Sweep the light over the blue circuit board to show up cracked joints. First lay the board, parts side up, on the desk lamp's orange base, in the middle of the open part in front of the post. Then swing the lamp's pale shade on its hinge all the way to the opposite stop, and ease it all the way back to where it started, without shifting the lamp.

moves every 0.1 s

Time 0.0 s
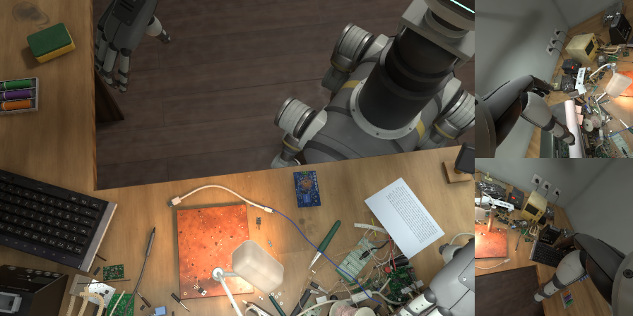C571 R465636336500600500439500421081t513490603i518589604m503590605r489590602l476588586e471630424 L553628258500600500561500579081t513510603i518411604m503410605r489410602l476412586e639613255

hold
Rm500499500
R500500500i498500500m500484499r500491501l500498501
Ri496500500m500463488r500464495l502480506
Ri496500500m501452468r502446473l505455497
Ri497500500m502463463r502455456l506448474
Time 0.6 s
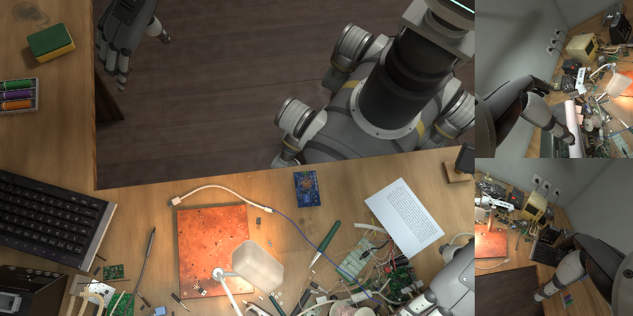C571 R465636336500600500439500421069t513490603i514589604m504554594r489556597l478568591e471630424 L553628258500600500561500579081t513510603i518411604m503410605r489410602l476412586e639613255

Rm502482472l504465460
hold
Rm500498494l500499486
Rm500500495r500500495l500501495
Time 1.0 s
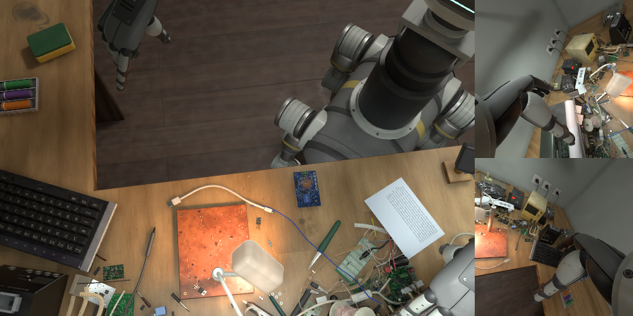C571 R465636336500600500439500421061t513489603i513589604m505536566r491533559l482532552e471630424 L553628258500600500561500579081t513510603i518411604m503410605r489410602l476412586e639613255

R504504499500501500500t500503501i500497501
R511510497500503500500t500507501i500493501
R520520493500506500500t500509499i500490498
R528528490500509500500t500509497i500493498
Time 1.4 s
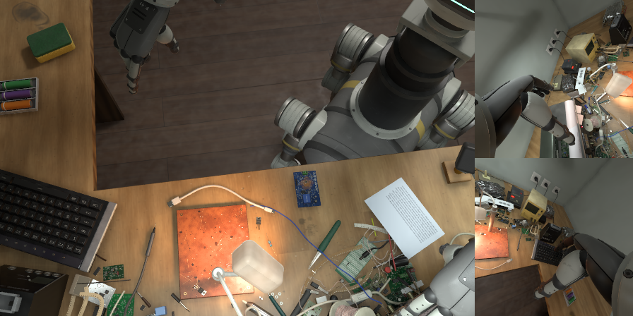C571 R469640335500600500436500424051t513496604i513581605m505536562r491533555l482533550e471632423 L553627258500600500561500579081t513510603i518411604m503410605r489410602l476412586e639613255

R534534489500511500500t500505496i500495494
R537536488500512500500t500504497i499498499
R538538488500512500500t500509500i500490499m500500499r500501499l501500499e500525468
R538538487500512500500t500501498i500500498m500500501r500501500l501500500e499517467
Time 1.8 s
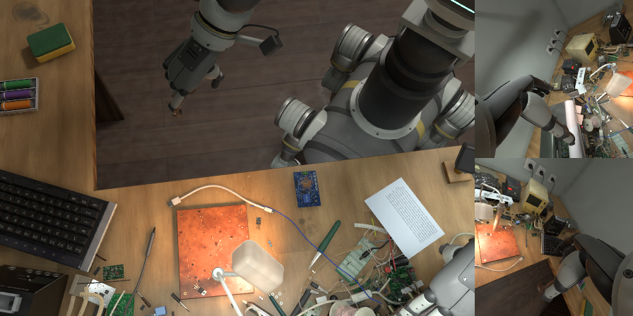C571 R485656330500600500423500436040t513503601i513575602m505537562r491533555l482533550e471642412 L553628258500600500561500579081t513510603i518411604m503410605r489410602l476412586e639613255

R539538487500512500500t500504499i500496499m499500500e498511464
R539538488500513500500t500508499i500493499m500500498r500500498l500500498e500511459
R537537488500512500500t500498498i500503499m500501500r500500501l500499500e502511457
R535535488500511499500m500500501r500500501l500500501e501502456
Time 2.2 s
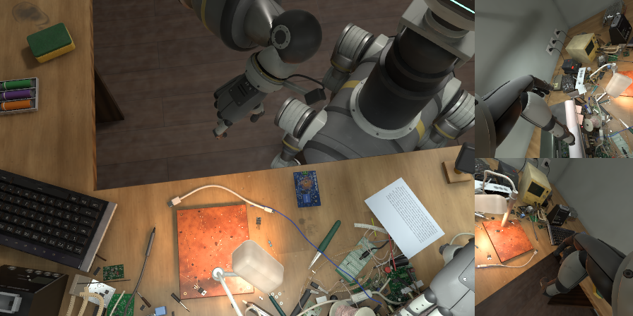C571 R501672325500600500413499451031t513510600i513569600m505537561r492534554l482533549e471647395 L553628258500600500561500579081t513510603i518411604m503410605r489410602l476412586e639613255

R535534488500511499500t500493498r500500501l500500501e500488451
R536536488500512500500e503480443
R538538489501512500500e510483438
R537538489501513500500t499500500e518492438
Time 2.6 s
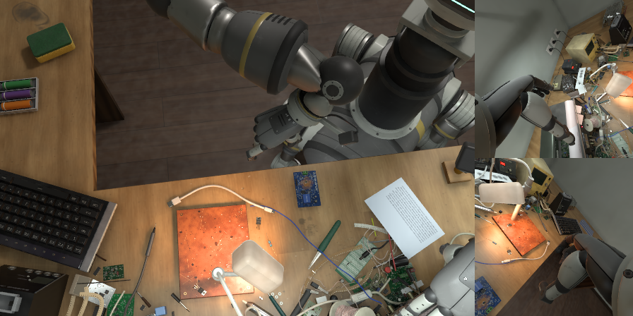C571 R517688320500600500406500467041t513503598i513576599m505537563r492534555l482533550e473642371 L553627258500600500561500579081t513510603i518411604m503410605r489410602l476412586e639613255

R535537489500513499500t500499500e524500444
R531535491500512499500e526505454
R527533492500510500500e526507463
R524534493500508500500e525506469
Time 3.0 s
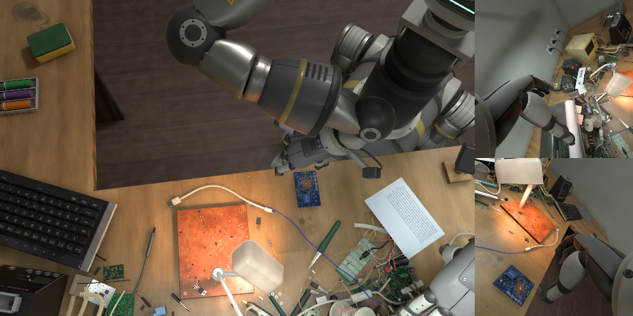C571 R531703315499600500401499484042t513502598i513576599m505537563r492534555l482533550e484643350 L553627258500600500561500579081t513510603i518411604m503410605r489410602l476412586e639613255

R520533494500505499500e522503474
R513525496500503499500e516499480
R507515498500502500500e510497487
R503506499e505498494
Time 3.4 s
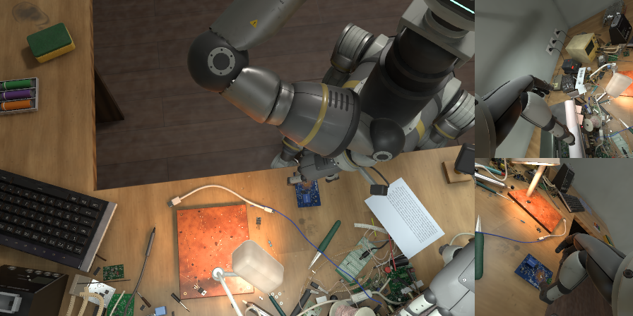C571 R537714314500600500401500490042t513502598i513576599m505536563r492534555l482533550e492643341 L553628257500600500561500579081t513510603i518411604m503410605r489410602l476412586e639613255

hold
hold
hold
R500508500
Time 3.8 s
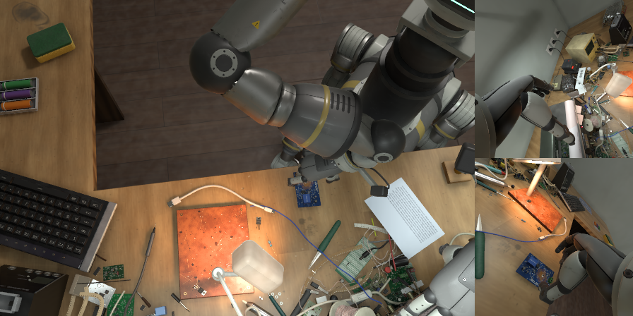C571 R537715313500600500401500490042t513502598i513576599m505536563r492534555l482533550e492643341 L553628257500600500561500579081t513510603i518411604m503410605r489410602l476412586e639613255

R500517500
R500522501
R499522501
R500518501
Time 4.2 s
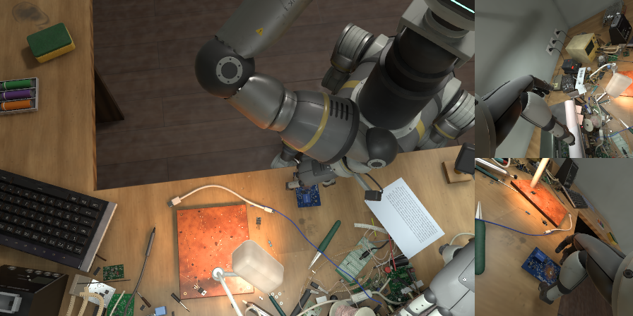C571 R537724314500600500401500490042t513502598i513576599m505537563r492534555l482533550e494647341 L553628258500600500561500579081t513510603i518411604m503410605r489410602l476412586e639613255

R500514500
R500512500
R500510500
R500506500
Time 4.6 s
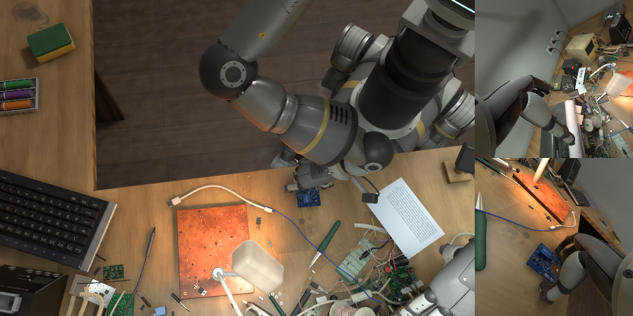C571 R537728314500600500401500490042t512502598i513577599m505536563r492534555l482533550e495650341 L553627258500600500561500579081t513510603i518411604m503410605r489410602l476412586e639613255

Rt500501500
Ri500499500
hold
Rt500502498i500497498
R499504500t500505494i500494494
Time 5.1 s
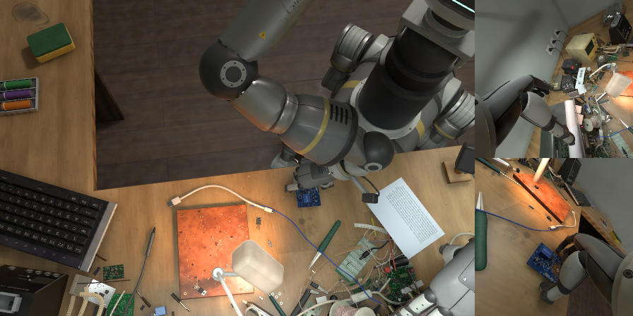C571 R537728314500600500401500490042t512503597i512577598m505536563r492534555l482533550e495650341 L553628258500600500561500579081t513510603i518411604m503410605r489410602l476412586e639613255

R499505500
Rt500505495i500495495
Rt501505498i501495498
Rt501506499i501495499
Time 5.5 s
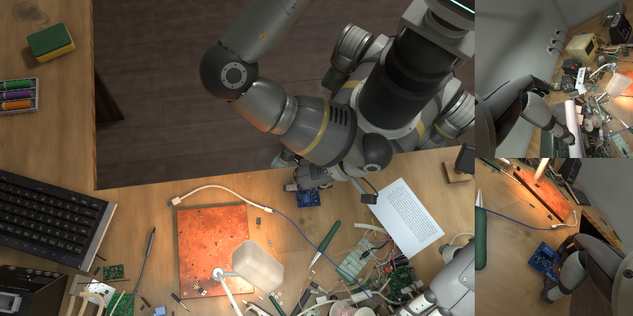C571 R537729314500600500401500490032t512509591i513569592m505536563r492534555l482533550e496651341 L553628258500600500561500579081t513510603i518411604m503410605r489410602l476412586e639613255

Rt500503500i500498500
Ri500498500m500500499
Rt500503500i500496499m501500498r500500498l500500498
Rm501500497
Rt501506499i501494499r500500497
Rm500500497l501500498
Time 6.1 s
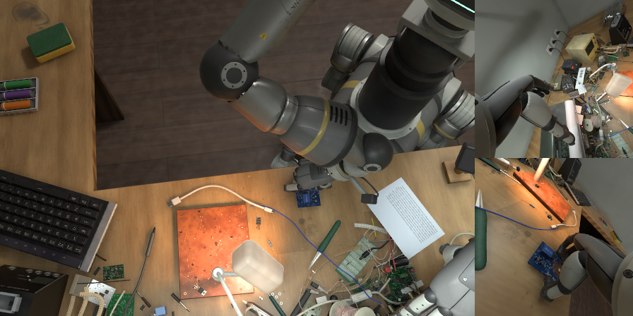C571 R537729314500600500401500490029t513511591i513567591m506537560r492534553l482533548e496651341 L553627258500600500561500579081t513510603i518411604m503410605r489410602l476412586e639613255

Rt500506499r500500498
Rm500500498r500501498l500501498
hold
R500501500
R500498500
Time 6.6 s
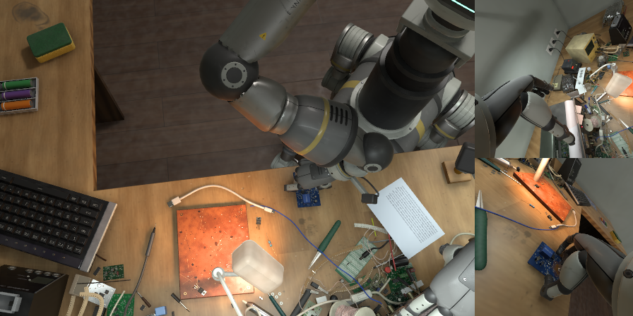C571 R537729314500600500401500490028t513512591i513567592m506537558r492535551l482534546e496651341 L553628258500600500561500579081t513510603i518411604m503410605r489410602l476412586e639613255

R500494500
R500487500
R500483500
R500483500
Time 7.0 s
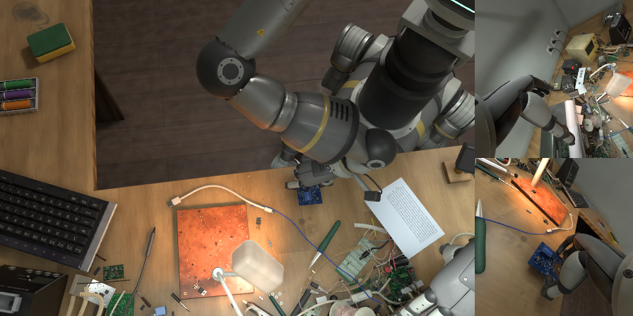C571 R537723314500600500401500490028t513512591i513567592m506537558r492535551l482534546e494648341 L553627258500600500561500579081t513510603i518411604m503410605r489410602l476412586e639613255

R500485500
R500491500
R500497500
hold
hold
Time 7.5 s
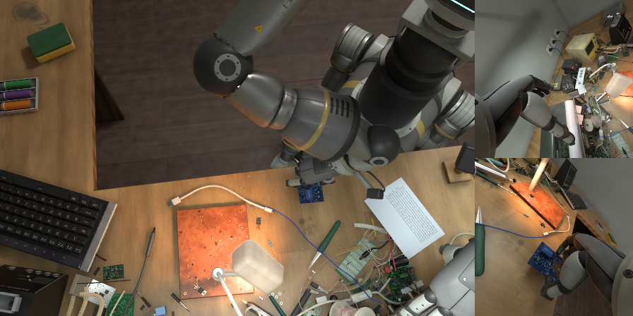C571 R537720314500600500401500490028t513512591i513567592m506537558r492535551l482534546e493646341 L553628258500600500561500579081t513510603i518411604m503410605r489410602l476412586e639613255

R497500499500497500500
R492499497500494500500
R487498495500490500500
R484499493500486500500
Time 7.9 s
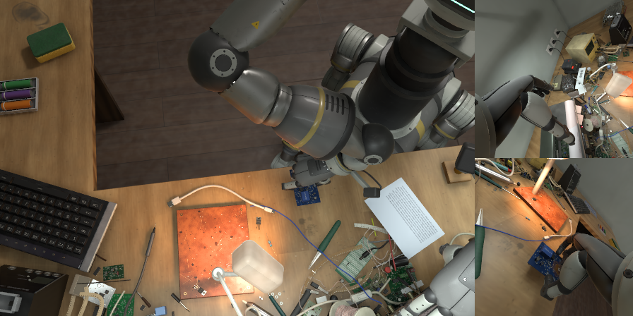C571 R534720312500600500402500481028t513512591i513567592m506537558r492535551l482534546e491643342 L553628258500600500561500579081t513510603i518411604m503410605r489410602l476412586e639613255

R482498492500483500500
R480498491500482500500
R479498491500481500500
R480498491500481500500
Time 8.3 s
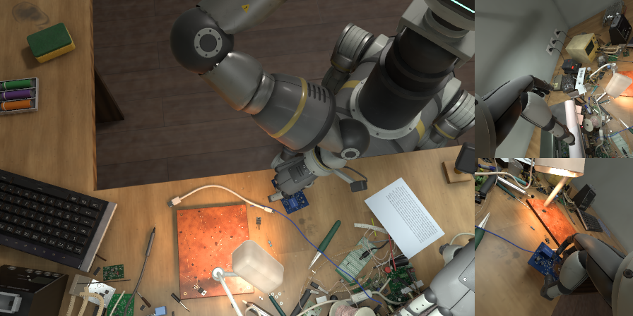C571 R526719309500600500410500456028t513512591i513567592m506537558r492535551l482534546e485634345 L553628258500600500561500579081t513510603i518411604m503410605r489410602l476412586e639613255

R480498491500482500500
R480498491500482500500
R479498491500482500500
R479498491500482499500e485489521
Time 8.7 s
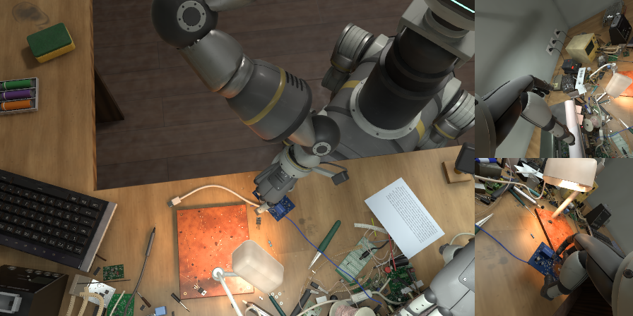C571 R517718304499600500426500433028t513512591i513567592m506537558r492535551l482534546e479626351 L553628258500600500561500579081t513510603i518411604m503410605r489410602l476412586e639613255

R480498491500482499500e484495526
R480498492500481500500e486498527
R479498491500481500500e488498526
R480499491500482500500e489499524
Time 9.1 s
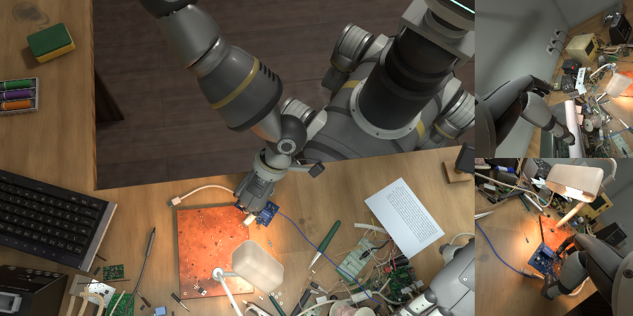C571 R508717301500600500448500415028t513512591i513567592m506537558r492535551l482534546e473625362 L553627258500600500561500579081t513510603i518411604m503410605r489410602l476412586e639613255

R480499491499482500500e491499522
R482499492500482500500e493499520
R483498492500482500500e495498516
R485500493500482499500e496498512
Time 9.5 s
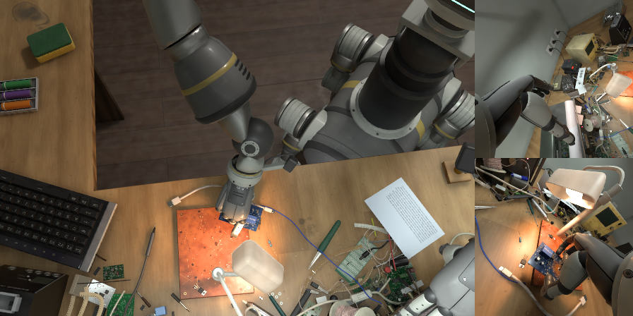C571 R500717297500600500472500404028t513512591i513568592m506537558r492535551l482534546e470624370 L553627258500600500561500579081t513510603i518411604m503410605r489410602l476412586e639613255

R487500494500483500500e497498508
R488501494500484500500e498498505
R484502490500487500500e500499500
R479505487500490500500e502500493
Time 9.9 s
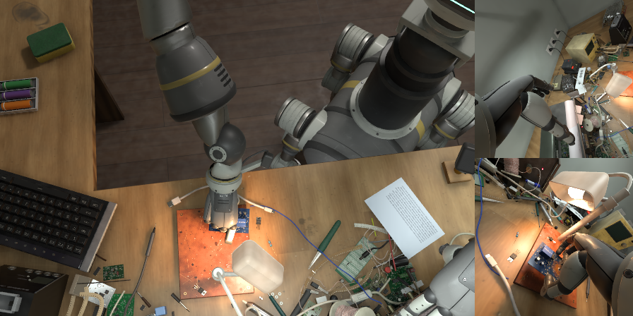C571 R494717293500600500496500400028t513512591i513568592m506537558r492535551l482534546e469623372 L553627258500600500561500579081t513510603i518411604m503410605r489410602l476412586e639613255

R480511485500491500500e505501486
R484514484500491500500e507502481
R491512488499494500500
R495510493499497500500
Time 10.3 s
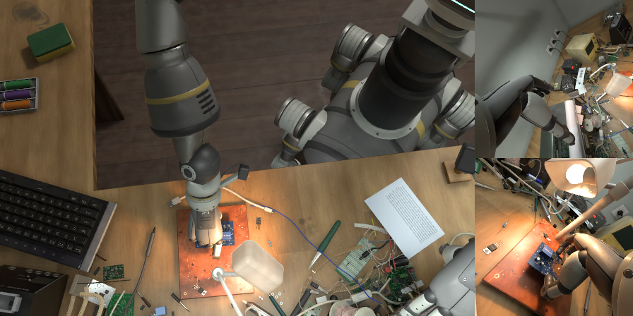C571 R487722287500600500508500400028t513512591i513568592m506537558r492535551l482534546e472624365 L553628257500600500561500579081t513510603i518411604m503410605r489410602l476412586e639613255

R497510498500498500500
R499510499e502509498
R500507500e500509501
Re499504501
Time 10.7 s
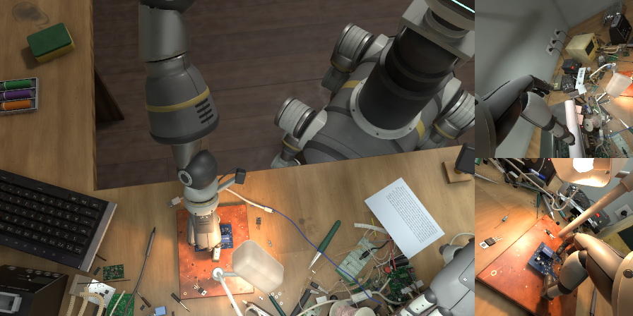C571 R487726286500600500510500400028t513512591i513568592m506537558r492535551l482534546e473627364 L553628258500600500561500579081t513510603i518411604m503410605r489410602l476412586e639613255

hold
hold
Rt501503499i500496499 L495507502503500501500t500499501i500502501m500502500r500502500l500501501
R500499500t500501500i500499500 L490516504506500502500t500496501i500505501m500505500r500505500l500503502
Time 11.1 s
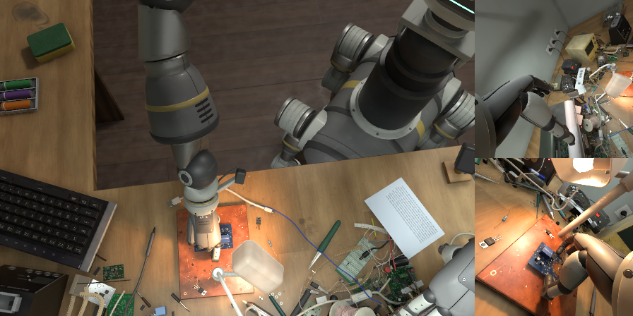C571 R487726286500600500509500400028t513512591i513568592m506537558r492535551l482534546e472627364 L552628258499600501561499579081t513510603i518411604m503411605r489410602l476412586e638614254

Rt500499500i500501500e499502503 L484527505509501503500t500496501r500505500
R500498500t499499500 L479535506511501504500t500494501i500505500m500505500r500505500l500503502
R500497500t499499500i500502500 L476541508514501504500i500503500m500501500r500505500l500504502
R500494499t500498500i500502500m500500501 L474544509515501505500t500490502i500504501m500502500
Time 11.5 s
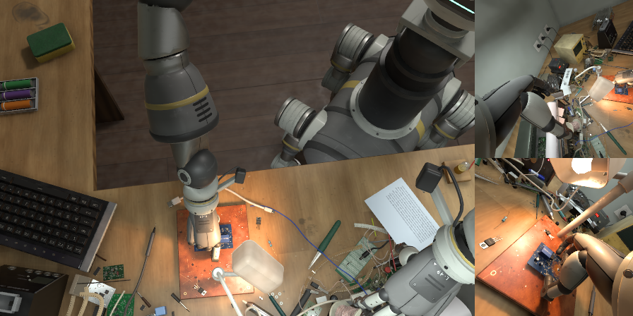C571 R487725286500600500509500400029t512511591i513569592m506537558r492535551l482534546e472627365 L544643261494598518562490578074t513504605i518418605m503416605r490417602l476416588e635622254

R500487501t500494504i500505504m500500503r500500502l500500501 L474545509515501506500t500499500i500501500r500501500l500501500
R498478503t500491508i500505507r500499503 L474545509515501506500t500498500i500502500r500501500l500501500e490526503
R496471509t500491509i500506509m500500503e494477513 L473545509516500505500t500490500i500506500m500503500e489526505
R493470517r500499502l500500501e492478523 L474544508516500505500t500502499i500499500m500501500e488528506
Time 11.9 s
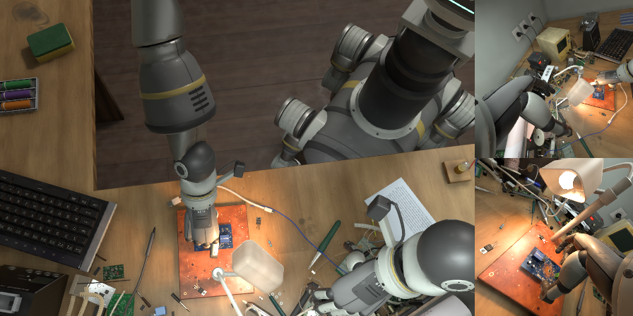C571 R486717288500600500509500400040t512503598i513575598m506536560r492534553l482534547e470620368 L532662266487591540564477573067t513499605i518421606m503418605r490419602l477418589e630634255

R488472526i500504503m500500502r500500502l500500501e491477530 L478538506515501505500t500497500i500501500m500502500e492526506
R485476533i500502501l500500501 L483531501513501505500t500507499i500497500l500502501
R483478538l501499503 L483529496509500504500
R483479540e497475537 L482531492506500502500
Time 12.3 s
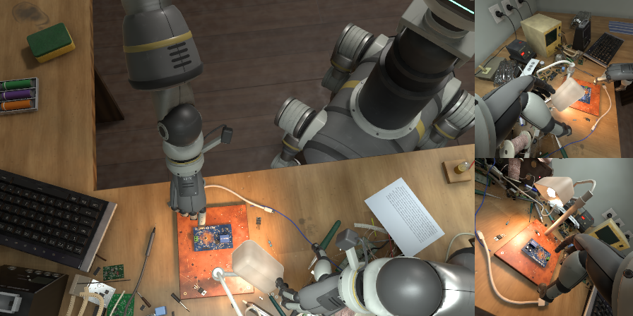C571 R480705302500600499509499400044t512501601i513579602m506536562r492534555l482534548e467610382 L523677267482580557567468567068t513500605i518420606m503419605r490419602l477420589e626644258

R483481537e499481539 L481532488504500502500
R486484532e500490538 L483529484503500501500
R490487524e500498533 L488521485502500501500
R494492516e500502522 L492514489
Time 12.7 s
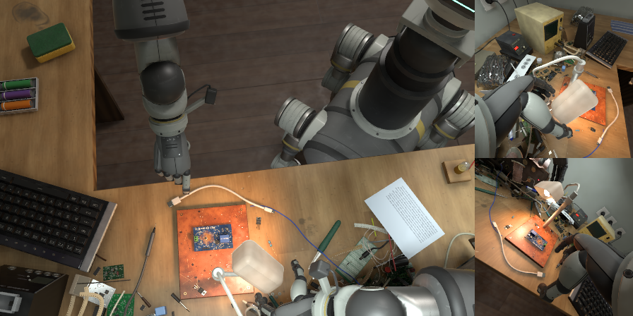C571 R473698315500600499509499400045t512500601i513579602m506536562r492534555l482533550e466605399 L516688261481577561568465565070t513502604i518420606m503419605r490419602l477421590e619650260

R497496507e501499510 L496507494
Re501499502
hold
hold
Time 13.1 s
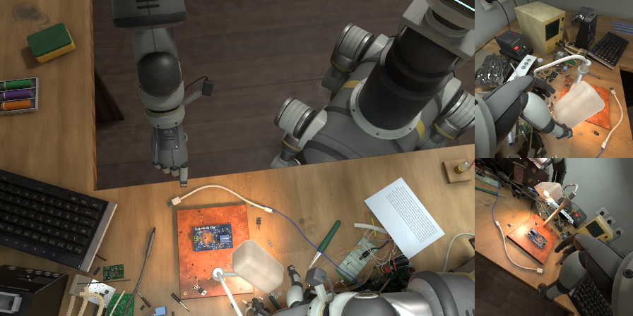C571 R473697317500600500509500400045t512501601i513579602m506536562r492534555l482533550e467605402 L515690260480577561568466565070t513502604i518420606m503419605r490419602l477421590e618650261

hold
R500500500
hold
L500499500
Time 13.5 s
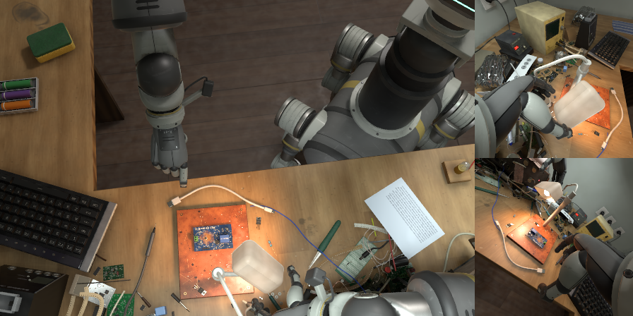C571 R472697317500600500509500400045t512501601i513579602m506536562r492534555l482533550e467605402 L515690259480577561568466565070t513502604i518420606m503419605r490419602l477421590e618650261

hold
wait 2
L497502504t500498500i500502500m500502500r500502500
L493506508t500495501i500501500
L491509512t500498500i500499500m500501500
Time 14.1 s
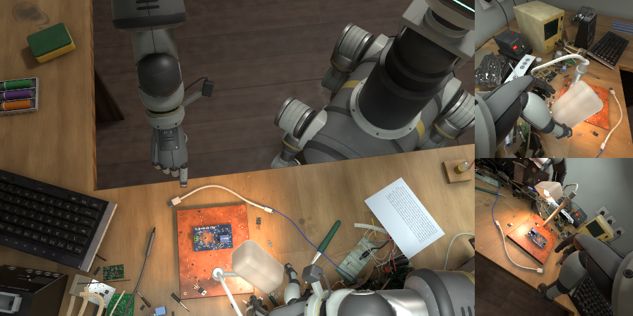C571 R472697317500600500509500400045t512501601i513579602m506536562r492534555l482533550e467605402 L513691261480577561568466565067t513501605i518421606m503421605r490421602l477421590e617651261

L491509512t500497500i500499500m500501500
L493507510t500493500i500503500m500502500
L494505508t500501500i500502500m500501500
L497503505500501500500l500501501
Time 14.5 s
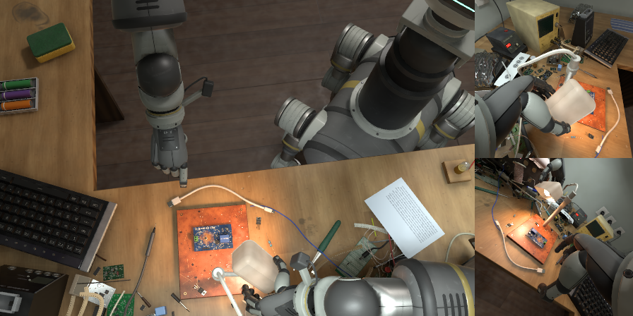C571 R472697317500600500509500400045t512501601i513579602m506536562r492534555l482533550e467605402 L510694266480577561568466565061t513495605i518422606m503422605r490421602l477421590e614653263

Lm500499500
hold
Ll500499500
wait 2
L500501500
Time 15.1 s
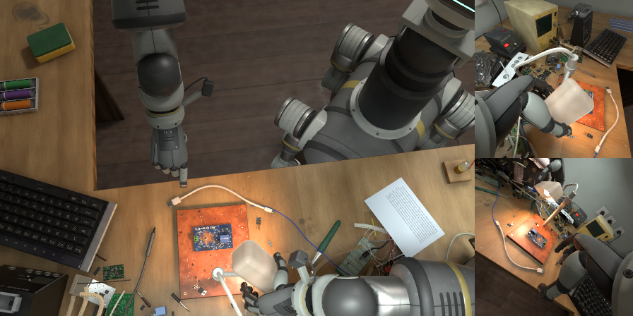C571 R472697317500600500509500400045t512501601i513579602m506536562r492534555l482533550e467605402 L510695266481577561568466564066t513500605i518422606m503421605r490421602l477421590e614653263

hold
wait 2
Lt500498500i500502500m500504500r500504500l500504501
Lt500496500i500503500m500505500r500505500l500505502
Lm500505500r500505500l500505501
